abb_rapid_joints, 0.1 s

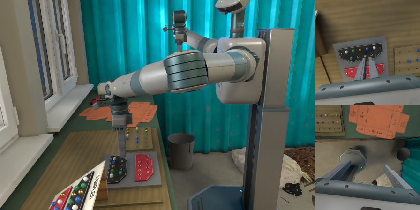R joints 111 57 -67 142 -50 104 -88, 324 -261 336, 0 0 -100, 0 -100 0, 128. L joints 104 62 -117 112 91 -74 58, 534 385 77, 0 -1 -100, 17 -98 1, 11. Torso joints 635. Base. Camera 300 1240 537, 10 -95 -29, -99 -10 -3
T_ROB_R: MoveAbsJ [110.6,57.2,-67.1,141.6,-50.4,104.3,-88.1], vmax, fine, tool0;
T_ROB_R: g_MoveTo 128.0;
T_ROB_L: MoveAbsJ [104.1,62.3,-117.4,112.1,90.8,-73.6,58.0], vmax, fine, tool0;
T_ROB_L: g_MoveTo 11.0;
Set_torso [635.1];
Set_base [0.0,0.0,0.0];

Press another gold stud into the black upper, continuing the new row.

T_ROB_R: MoveAbsJ [110.6,57.2,-67.1,141.6,-50.5,104.3,-88.1], vmax, fine, tool0;
T_ROB_L: MoveAbsJ [103.8,65.6,-118.3,109.3,90.2,-73.3,52.3], vmax, fine, tool0;
T_ROB_L: g_MoveTo 0.2;
